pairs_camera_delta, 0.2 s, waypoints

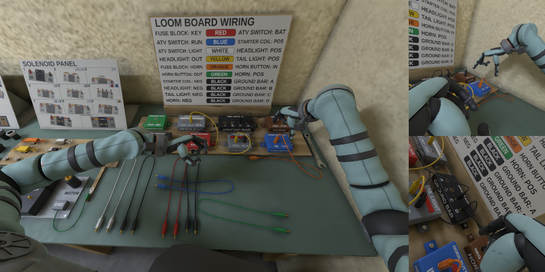R 279 -28 587, 6 65 76, -34 -70 63, 59, tips 12 -9 103, 13 89 104, 5 37 63. L 0 64 478, 76 65 2, -56 67 -50, 12, tips 14 -22 91, 15 -56 91, 5 -37 62. Base. Head 14 43. Camera 545, -2 -67 -74

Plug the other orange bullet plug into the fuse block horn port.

R: position x=-6 y=+0 z=-6 rotation rx=-0.5 ry=+0.9 rz=+3.2 grip=-17 thumb thumb_x=+0 thumb_y=+14 thumb_z=-7 index index_x=+0 index_y=-11 index_z=-3 middle middle_x=+0 middle_y=+0 middle_z=+0 | L: position x=+0 y=+0 z=+0 grip=+1 thumb thumb_x=+0 thumb_y=+0 thumb_z=+0 index index_x=+0 index_y=+0 index_z=+0 middle middle_x=+0 middle_y=+0 middle_z=+0 | base forward=+0 left=+0 turn_left=+0.0
